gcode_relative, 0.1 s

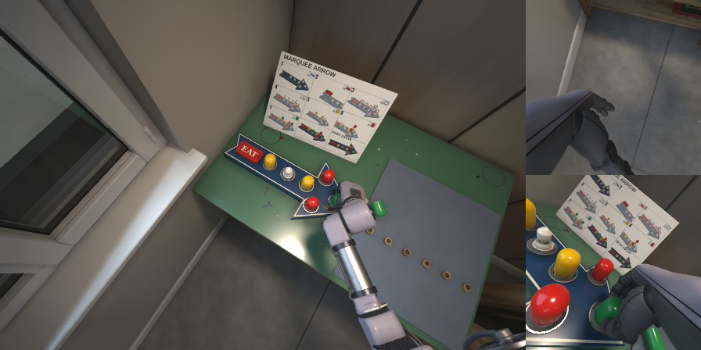R 373 -333 891, 0 1 -100, 84 -54 -1, 33, tips 15 23 124, 23 71 125, 5 72 125, -12 43 56, -28 40 51. L -167 256 660, -79 -9 -61, -61 -3 79, 96, tips 15 12 123, 26 -105 124, 5 -106 125, -16 -106 122, -40 -102 103. Base. Camera 214 -15 1733, 35 -10 -93, -27 -96 0

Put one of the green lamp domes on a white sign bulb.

T1 G91 G1 X-1.0 Y0.3 Z-2.7 A0.0 B0.0 C0.0 S17.5
T1 M100 (thumb) -0.6 1.3 -0.1
